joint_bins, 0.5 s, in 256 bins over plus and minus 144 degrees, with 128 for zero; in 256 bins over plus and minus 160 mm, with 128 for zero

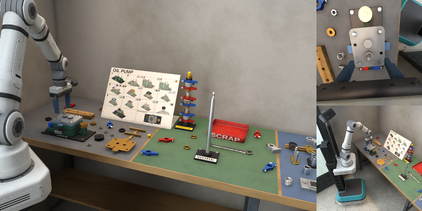R joints -44 24 113 1 42 -76, 400 336 932, 0 1 -100, -87 -49 0, 75. Torso joints 483. Base. Camera -112 -967 1459, 62 70 -35, 76 -65 3

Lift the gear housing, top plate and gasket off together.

128 131 129 128 125 128 255 128 128 128 128
